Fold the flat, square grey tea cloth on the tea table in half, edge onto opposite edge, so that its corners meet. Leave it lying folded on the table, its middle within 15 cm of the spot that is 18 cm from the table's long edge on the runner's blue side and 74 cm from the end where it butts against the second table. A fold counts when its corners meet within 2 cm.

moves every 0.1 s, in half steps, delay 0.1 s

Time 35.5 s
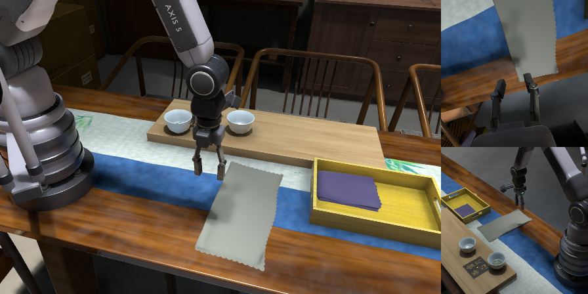C537 R491603371500600500595500470036

hold
hold
hold
hold
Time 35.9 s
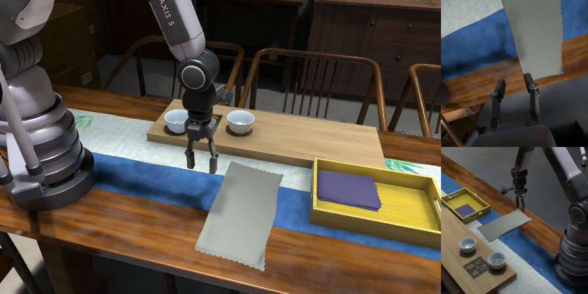C537 R490603372500600500595500470036

hold
hold
hold
hold
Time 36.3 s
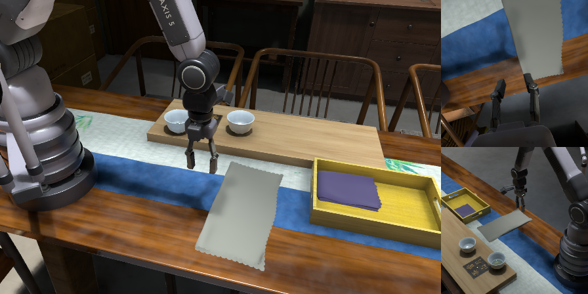C537 R490603372500600500595500470036

hold
hold
hold
hold
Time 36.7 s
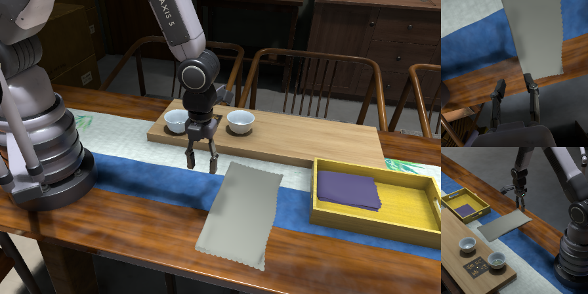C537 R490603372500600500595500470036

done
